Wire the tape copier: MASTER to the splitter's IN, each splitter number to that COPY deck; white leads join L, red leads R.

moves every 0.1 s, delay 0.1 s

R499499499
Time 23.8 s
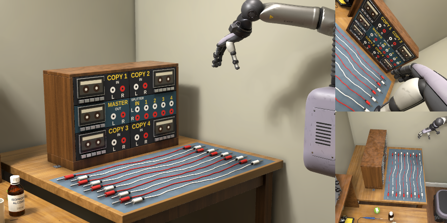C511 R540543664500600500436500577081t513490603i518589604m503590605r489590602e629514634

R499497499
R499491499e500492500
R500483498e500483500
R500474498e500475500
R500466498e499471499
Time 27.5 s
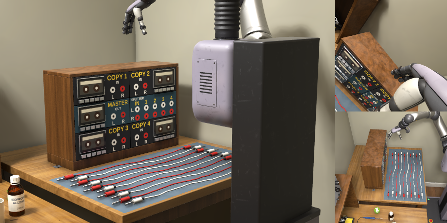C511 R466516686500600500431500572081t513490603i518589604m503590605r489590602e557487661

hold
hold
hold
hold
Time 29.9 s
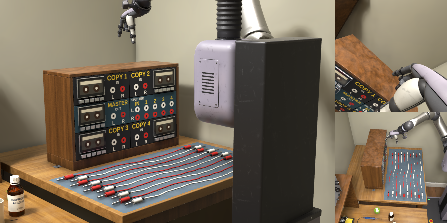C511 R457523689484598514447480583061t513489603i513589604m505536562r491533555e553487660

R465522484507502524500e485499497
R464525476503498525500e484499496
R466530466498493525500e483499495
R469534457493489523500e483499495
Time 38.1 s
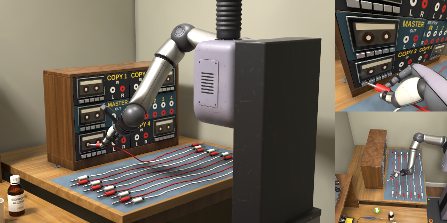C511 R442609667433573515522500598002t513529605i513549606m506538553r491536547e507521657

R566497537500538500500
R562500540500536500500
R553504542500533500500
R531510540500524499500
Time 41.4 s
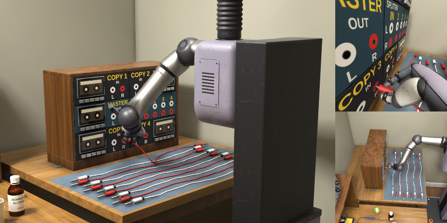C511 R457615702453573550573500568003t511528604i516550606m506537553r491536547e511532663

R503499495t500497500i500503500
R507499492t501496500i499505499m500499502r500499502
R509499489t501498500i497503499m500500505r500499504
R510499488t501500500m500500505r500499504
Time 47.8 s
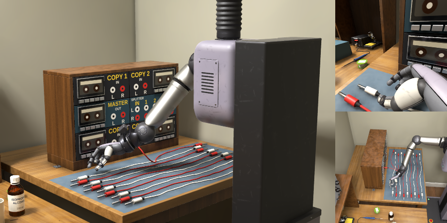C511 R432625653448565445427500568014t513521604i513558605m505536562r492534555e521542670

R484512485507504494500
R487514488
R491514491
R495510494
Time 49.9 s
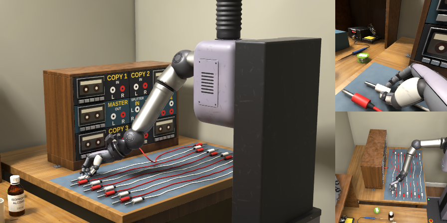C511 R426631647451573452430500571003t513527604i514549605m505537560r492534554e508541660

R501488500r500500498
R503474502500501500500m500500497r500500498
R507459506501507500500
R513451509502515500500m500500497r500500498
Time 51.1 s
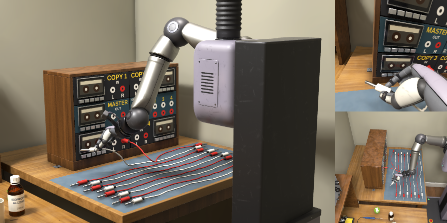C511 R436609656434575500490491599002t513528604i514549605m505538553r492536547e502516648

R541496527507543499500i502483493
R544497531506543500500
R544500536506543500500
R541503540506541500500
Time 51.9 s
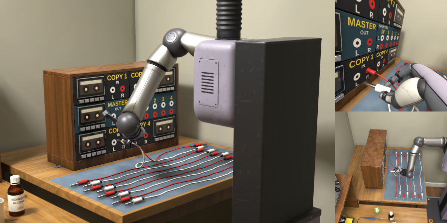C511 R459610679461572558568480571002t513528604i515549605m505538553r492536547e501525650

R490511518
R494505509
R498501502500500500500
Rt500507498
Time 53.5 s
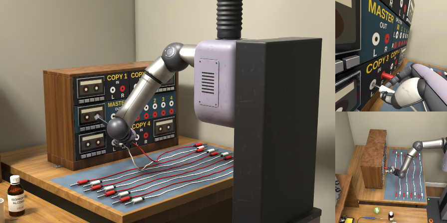C511 R450615693460570559568479570003t513528604i513550605m505538553r492536547e500535651

Rt503513496i503486495
Rt503515495i503485494
Rt504517494i503483493
hold
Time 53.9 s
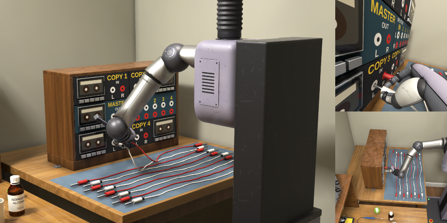C511 R450615694460570559568479570002t512529604i515549605m505538553r492536547e500536651

Rt502508497i501491497
Rt499500500i499500500
Rt500498500i499502500
Rt500497500i499503500
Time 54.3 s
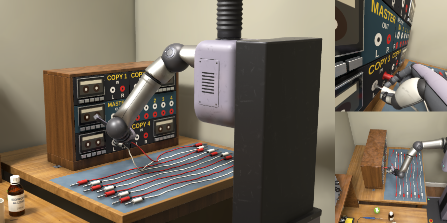C511 R449615694460570559568479570004t512527604i515550605m505538553r492536547e500536651

hold
hold
hold
Ri500501500m500499502r500499502
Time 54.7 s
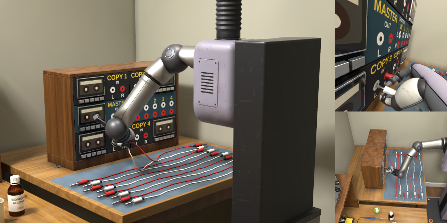C511 R449616694460570559568479571007t512525604i514552605m505538553r492536547e500536651

Ri499502500m500500505r500499504
Rt500499501m500500505r500498505
Rm500500503r500499505
Rm500500502r500499504
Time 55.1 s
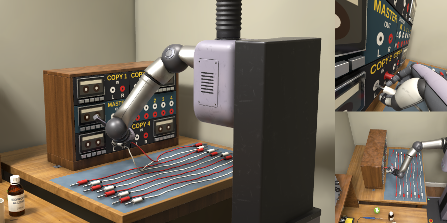C511 R449616694460570559568479571009t512524604i513554605m505537557r492534552e500536651

R502499497501501501500m500500502r500500503
R504500494502502501500
R507501491503503502500m500500502
R508501489503504503500m500500502
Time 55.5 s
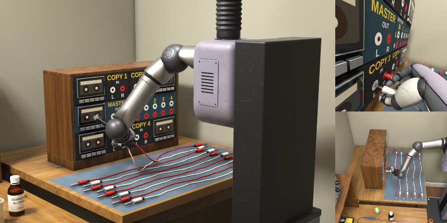C511 R450616694460569560569479569009t512524605i513554605m505537559r492534555e500536650

R507501491
R505500494m500500502
R502500497501501501500
R501499498
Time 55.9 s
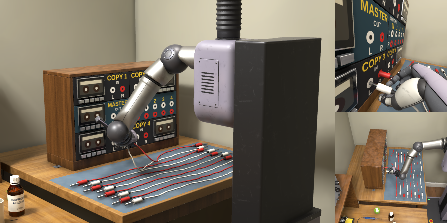C511 R452616691460567563571479567009t512524605i513554605m505537562r492534555e499537650

hold
hold
Rt501506500i500496500
Ri500495500
Rt500506500i500495500
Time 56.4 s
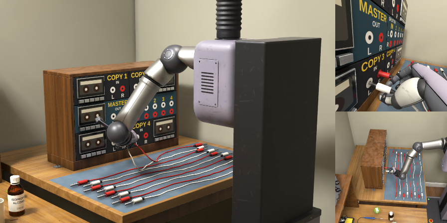C511 R452616691460566564572479567005t512527605i513553605m505537562r492534555e499537650

Rt500502499i500498499
Rt501510497i502491497m500500499r500500499
Rt502517494i503484494m500500497r500500497
R500499500499500499500t502521492i503480492
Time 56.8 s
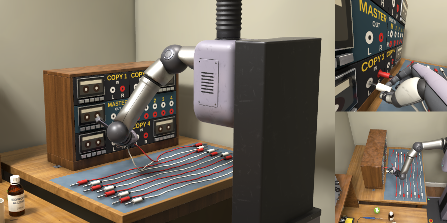C511 R452616691460566564572479567002t512529605i513551605m505537562r492534555e499537650

R499497501497500497500m500500497r500500498
R498495502494500495500m500500497r500500498
R494495504495500495500i492485493r500500498
R491497506i491487494m500500497r500500498
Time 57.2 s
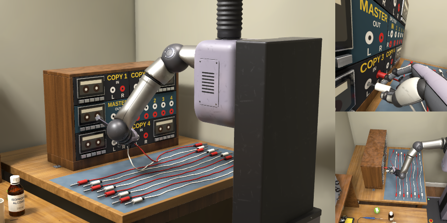C511 R452615692463570561572479567000t510530605i524547605m505537558r492534552e500536650

R489499508i495485493r500500498
R490500509
R491500508i502482493m500500498r500501498
hold
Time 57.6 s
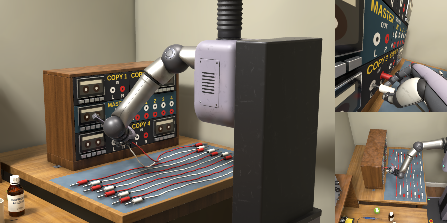C511 R450615693464571560571479567000t507531604i517549605m506537555r492534549e500537650

hold
Ri493490495m500501499r500501499
Rm500501499
R502499503500500500500i498498499r500501499
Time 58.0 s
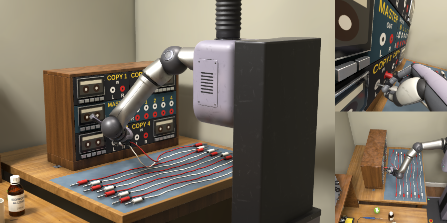C511 R448615694464571560571479568000t508536602i517536600m506538553r492536548e499538650

Ri500496498
hold
Rt507511496i500499499
R503499502t506502499i499507502m500499504r500499503
Rt505491502i497516505m500500506r500498506
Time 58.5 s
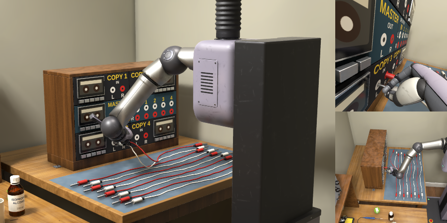C511 R448615694464572560571479568000t507536602i516535600m506538553r492536547e499538650

Rt506488502i497519505m500499508r500499506
Ri497520506m500499506r500499505
Rt504494501i496523506r500499503
Ri496525506
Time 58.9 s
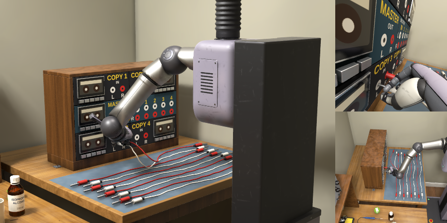C511 R447615694464572560571479568000t512526604i515538600m506537561r492534554e499537650

Ri496528506
R506500504i495530506
Ri495533505
Ri495535504
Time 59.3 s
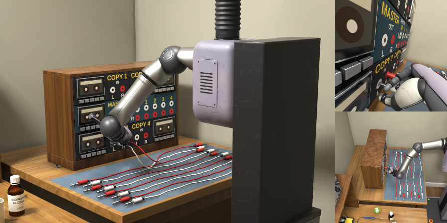C511 R447615693463572559570479568002t513524604i515541601m506536562r492534555e499537649

Ri495537504
Ri495539503
Ri495540502
R511501506501502500500i495542501
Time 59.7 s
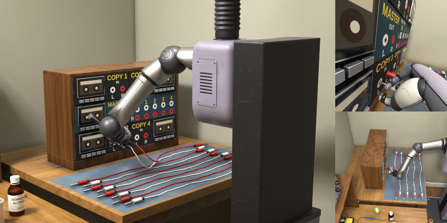C511 R446615692463572559570480568004t513524604i514545602m506536562r492534555e499537649

R514501503503502502500i495542501
R518502499504501503500
R520503497505501504500
R518507498503501503500
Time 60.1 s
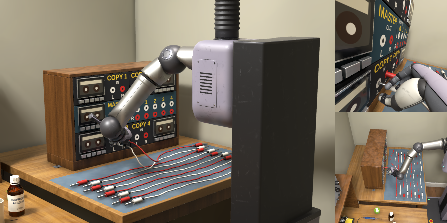C511 R447614691462569561571479567006t513524604i514548604m506536562r492534555e499537649

R514509501
R505504501i499497500
Ri501485500
Ri502481500
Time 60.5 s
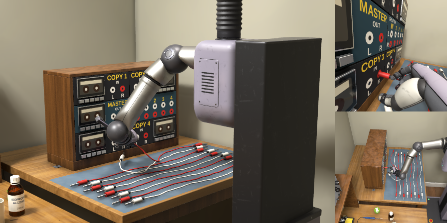C511 R452616691461567563572479566020t513524604i510577606m506536562r492534555e499536650

Ri502485499
Ri501491499
hold
hold
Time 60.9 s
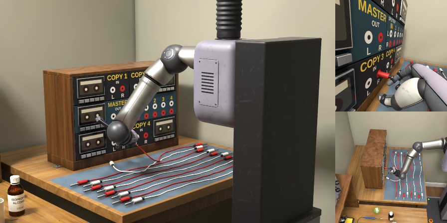C511 R452616691461567563572479566010t513524604i512557606m506536562r492534555e499536650

R500499498i500499500
hold
hold
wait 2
R497504491498504502500t500497500i500503500
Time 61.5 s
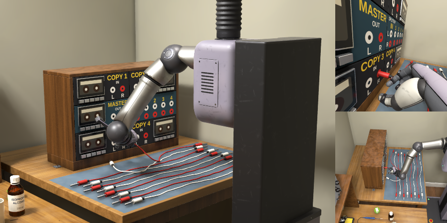C511 R452616691461567563572479566009t513524604i513555605m506536562r492534555e499536650

R493509482495509505500
R489515470490515508500i500502500
R486519463488519509500
R487518464488519509500
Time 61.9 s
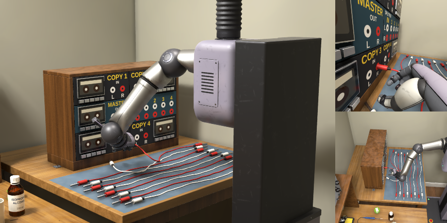C511 R450619685463569563579487560013t513521604i513558605m506536562r492534555e498540648

R489515470490516507500
R494510481493510505500
hold
hold
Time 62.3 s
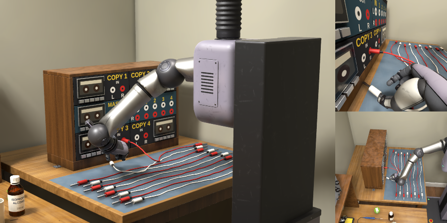C511 R446624676469573561589499546013t513521604i513558605m506536562r492534555e496547642

hold
R500499499
hold
hold
hold
R501499500
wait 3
R499503506
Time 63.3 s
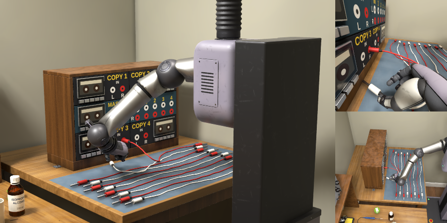C511 R446624676468573561589500546013t513521604i513558605m506536562r492534555e496547642

R498507512
R497512516
R496514514500500499500
R497515511
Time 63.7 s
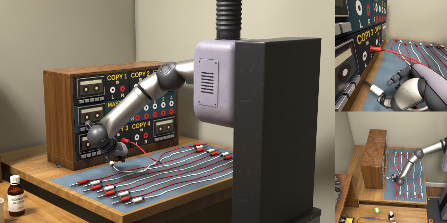C511 R446626679468573561589500546013t513521604i513558605m506536562r492534555e496550642

R498514508
hold
R500505502
hold
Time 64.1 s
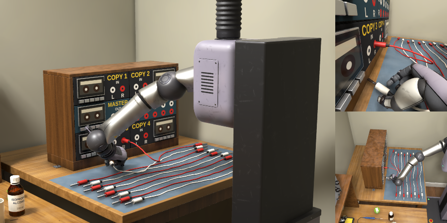C511 R445631682469573561589499546013t513521604i513558605m506536562r492534555e497557639

hold
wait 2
Rt499499500
Rt499504500i500496500
Rt499505500i500495500
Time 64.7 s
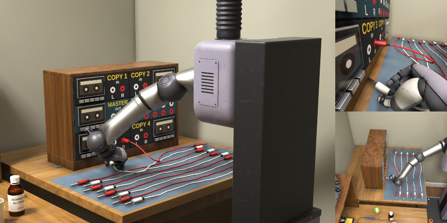C511 R445631682469573561589500546013t513521604i513558605m506536562r492534555e497557638

Ri500495500
Rt499504500i500494500
Rt499504500i500494500
Rt499504500i500494500
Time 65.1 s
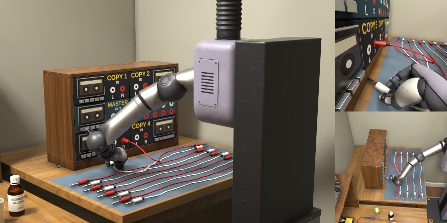C511 R445631682469573561589500546006t513526605i513552606m506536562r492534555e497557638

Rt499501499i500497499
Rt500509497i502489496m500500499r500500499
Rt501518493i503482492m500500497r500500498
Rt502523491i504478490r500500497
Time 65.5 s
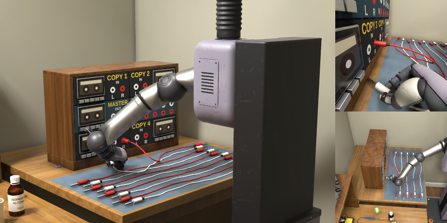C511 R445631682469573561589500546003t513526604i513549605m506536562r492534555e497557638

R500498500t501519493i503482492m500500497
R500488499t500512496i502489496m500500497r500500498
R501475498t500511497i499489496r500500498
R507460492501497499500t500514496i497487495m500500497r500500498
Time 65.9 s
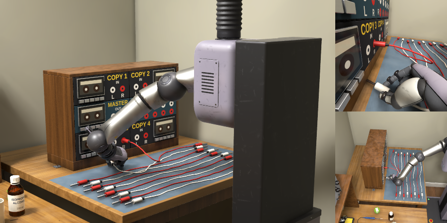C511 R445630682469573561589500546003t513527604i517549606m506536558r492534552e497557639

R517451484502493498500t502512496i500488495r500500498
R532452478503485495500t503511497i502489496m500500497r500500498
R547460477505478492500t503513496i502487495r500501498
R549470488506471489500t504516494i503484493m500501498
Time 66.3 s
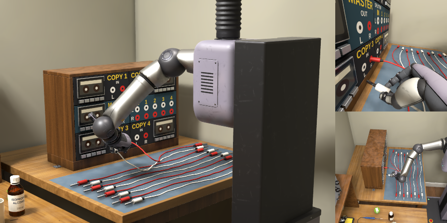C511 R450616677466573559584496554003t513527604i513549605m506537555r492534549e498539647

R542478505507467487500t503518493i503482492r500501499
R522490520506471488500t503521492i504481491m500501499r500501499
R501503529504479491500t503521491i502479490
R487513529r500501499
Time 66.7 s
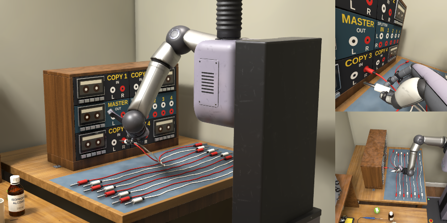C511 R462610679456574551561482577002t512528604i515549605m506538553r492535548e503522653

R481516526t504514495i502486495
R485513518t503513496i502487495
R491507510
Rt502509497i502490496
